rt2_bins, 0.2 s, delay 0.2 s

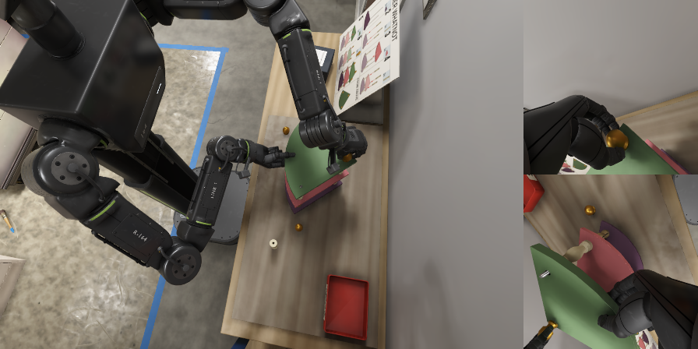R 464 -3 234, 95 31 2, 2 1 -100, 7, tips 13 30 104, 20 49 105, 6 49 105, -9 36 47, -18 35 42. L 614 8 264, 0 0 -100, -90 -44 0, 20, tips 11 -22 104, 20 -54 105, 6 -54 104, -8 -34 48, -18 -34 44. Base. Camera 491 -308 941, -14 32 -94, 98 17 -8

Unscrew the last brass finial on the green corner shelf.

0 128 128 128 128 128 128 255 128 128 128 128 128 128 128 128 128 128 128 128 128 128 128 127 129 128 128 128 51 190 126 134 129 128 125 128 128 126 128 128 128 129 128 128 128 128 128 128
